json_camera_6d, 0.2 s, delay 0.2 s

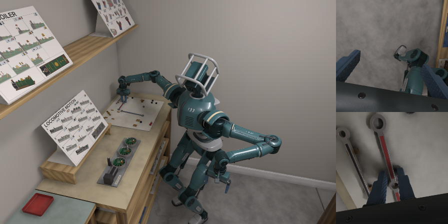R -396 -98 2150, -2 84 54, 98 13 -17, 20. L 274 420 1350, -3 84 54, -85 -31 44, 110. Base. Camera 1107, 2 -84 -54
{"right": {"position": [-0.396, -0.098, 2.150], "rotation": [0.215, -0.521, 0.826, 0.976, 0.134, -0.170], "gripper": 0.020}, "left": {"position": [0.274, 0.420, 1.350], "rotation": [-0.533, 0.445, -0.720, -0.846, -0.305, 0.437], "gripper": 0.110}, "base": [0.000, 0.000, 0.000]}

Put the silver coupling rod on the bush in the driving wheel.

{"right": {"position": [-0.396, -0.096, 2.151], "rotation": [0.214, -0.521, 0.826, 0.977, 0.133, -0.169], "gripper": 0.000}, "left": {"position": [0.274, 0.420, 1.350], "rotation": [-0.533, 0.445, -0.720, -0.846, -0.305, 0.437], "gripper": 0.110}, "base": [0.000, 0.000, 0.000]}
